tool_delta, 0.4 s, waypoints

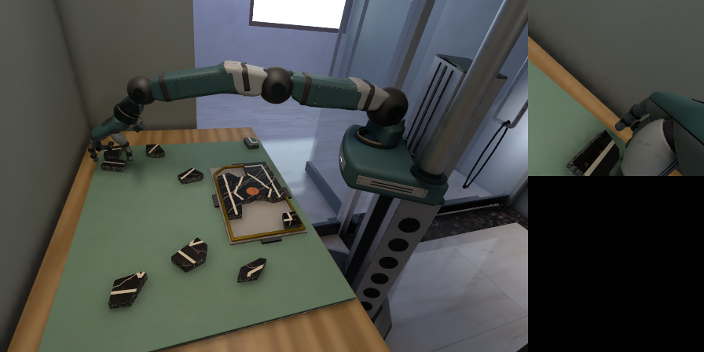R -407 466 714, -1 100 8, -98 1 -20, 52, tips 15 1 124, 16 93 125, 6 43 74. Base. Camera 515, 6 56 83, 99 -11 0

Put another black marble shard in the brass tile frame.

R501501507499500500501t500500500i500500500m500500499 B500500500
